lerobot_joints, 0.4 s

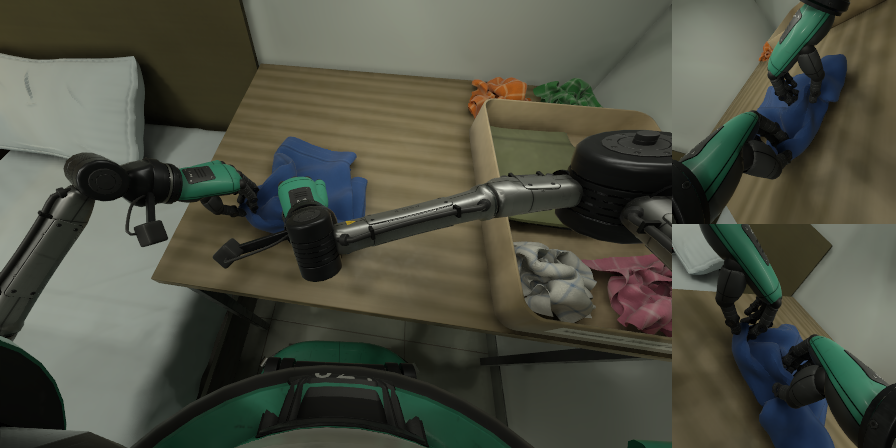R joints 78 19 -102 121 13 -85 93, 396 91 825, 23 7 -97, 93 28 24, 16, tips 15 30 124, 21 61 125, 4 62 125, -13 61 122, -27 63 109. L joints -4 44 3 128 66 -67 -28, 403 197 823, 8 -10 -99, -61 78 -13, 2, tips 16 -44 121, 22 -61 126, 5 -61 126, -12 -53 122, -27 -54 109. Torso joints 221. Base. Head 2 52. Camera 138 3 1253, 49 3 -87, 4 -100 -1
{"right_j1.pos": 78.4, "right_j2.pos": 18.8, "right_j3.pos": -101.9, "right_j4.pos": 120.9, "right_j5.pos": 13.0, "right_j6.pos": -85.3, "right_j7.pos": 93.1, "right_grip.pos": 17, "right_thumb_x.pos": 14.7, "right_thumb_y.pos": 30.4, "right_thumb_z.pos": 124.5, "right_index_x.pos": 20.5, "right_index_y.pos": 61.0, "right_index_z.pos": 125.0, "right_middle_x.pos": 4.0, "right_middle_y.pos": 61.5, "right_middle_z.pos": 125.4, "right_ring_x.pos": -12.6, "right_ring_y.pos": 61.3, "right_ring_z.pos": 121.6, "right_little_x.pos": -27.2, "right_little_y.pos": 63.2, "right_little_z.pos": 109.2, "left_j1.pos": -3.6, "left_j2.pos": 43.8, "left_j3.pos": 2.6, "left_j4.pos": 128.4, "left_j5.pos": 66.0, "left_j6.pos": -67.4, "left_j7.pos": -27.9, "left_grip.pos": 2, "left_thumb_x.pos": 16.2, "left_thumb_y.pos": -44.2, "left_thumb_z.pos": 121.3, "left_index_x.pos": 22.2, "left_index_y.pos": -60.7, "left_index_z.pos": 125.8, "left_middle_x.pos": 4.9, "left_middle_y.pos": -60.9, "left_middle_z.pos": 126.1, "left_ring_x.pos": -12.5, "left_ring_y.pos": -53.1, "left_ring_z.pos": 121.8, "left_little_x.pos": -27.5, "left_little_y.pos": -54.4, "left_little_z.pos": 109.1, "t1.pos": 221.0, "forward.pos": 0.0, "left.pos": 0.0, "turn_left.pos": 0.0, "pan.pos": 2.4, "tilt.pos": 51.8}

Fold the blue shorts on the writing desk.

{"right_j1.pos": 78.5, "right_j2.pos": 18.8, "right_j3.pos": -101.8, "right_j4.pos": 120.9, "right_j5.pos": 13.1, "right_j6.pos": -85.4, "right_j7.pos": 93.0, "right_grip.pos": 27, "right_thumb_x.pos": 13.1, "right_thumb_y.pos": 24.5, "right_thumb_z.pos": 124.4, "right_index_x.pos": 20.8, "right_index_y.pos": 65.7, "right_index_z.pos": 125.8, "right_middle_x.pos": 4.0, "right_middle_y.pos": 65.4, "right_middle_z.pos": 125.5, "right_ring_x.pos": -12.6, "right_ring_y.pos": 65.4, "right_ring_z.pos": 121.6, "right_little_x.pos": -27.1, "right_little_y.pos": 67.9, "right_little_z.pos": 109.3, "left_j1.pos": -3.6, "left_j2.pos": 43.8, "left_j3.pos": 2.6, "left_j4.pos": 128.4, "left_j5.pos": 66.0, "left_j6.pos": -67.5, "left_j7.pos": -27.9, "left_grip.pos": 0, "left_thumb_x.pos": 19.9, "left_thumb_y.pos": -71.4, "left_thumb_z.pos": 106.1, "left_index_x.pos": 19.9, "left_index_y.pos": -39.3, "left_index_z.pos": 116.6, "left_middle_x.pos": 4.9, "left_middle_y.pos": -47.3, "left_middle_z.pos": 119.9, "left_ring_x.pos": -12.4, "left_ring_y.pos": -53.2, "left_ring_z.pos": 121.5, "left_little_x.pos": -27.4, "left_little_y.pos": -54.4, "left_little_z.pos": 109.1, "t1.pos": 221.0, "forward.pos": 0.0, "left.pos": 0.0, "turn_left.pos": 0.0, "pan.pos": 2.4, "tilt.pos": 51.8}
